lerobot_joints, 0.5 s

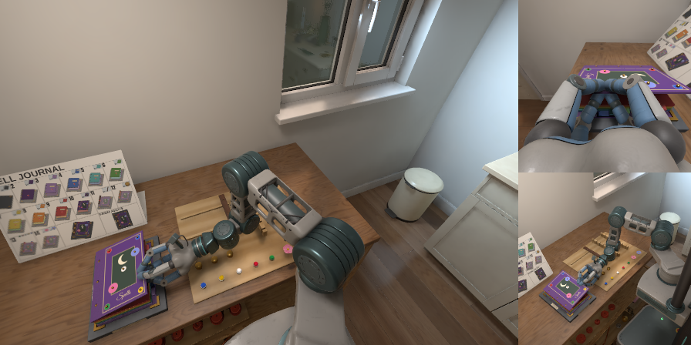R joints 30 -54 72 112 -80 -21 44, 418 352 98, -5 98 -19, 72 -10 -69, 4, tips 0 -11 156, 11 0 156, 0 12 156, -12 0 157. Torso joints 576. Base. Camera 18 136 793, 69 -24 -69, -33 -94 0
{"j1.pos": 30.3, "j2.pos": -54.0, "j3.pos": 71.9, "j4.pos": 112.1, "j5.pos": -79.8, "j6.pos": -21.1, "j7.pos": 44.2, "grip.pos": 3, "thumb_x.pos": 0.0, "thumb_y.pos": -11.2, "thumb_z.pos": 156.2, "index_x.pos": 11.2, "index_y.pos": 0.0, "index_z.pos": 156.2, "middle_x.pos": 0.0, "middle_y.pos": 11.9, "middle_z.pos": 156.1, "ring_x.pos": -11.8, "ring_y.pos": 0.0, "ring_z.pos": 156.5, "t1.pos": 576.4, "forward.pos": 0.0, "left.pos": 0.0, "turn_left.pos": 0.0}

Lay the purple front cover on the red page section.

{"j1.pos": 29.9, "j2.pos": -53.3, "j3.pos": 74.2, "j4.pos": 110.7, "j5.pos": -78.9, "j6.pos": -21.0, "j7.pos": 43.6, "grip.pos": 0, "thumb_x.pos": 0.0, "thumb_y.pos": 9.9, "thumb_z.pos": 143.2, "index_x.pos": -21.8, "index_y.pos": 0.0, "index_z.pos": 130.2, "middle_x.pos": -1.0, "middle_y.pos": -21.1, "middle_z.pos": 132.1, "ring_x.pos": 23.1, "ring_y.pos": 0.0, "ring_z.pos": 129.5, "t1.pos": 576.5, "forward.pos": 0.0, "left.pos": 0.0, "turn_left.pos": 0.0}
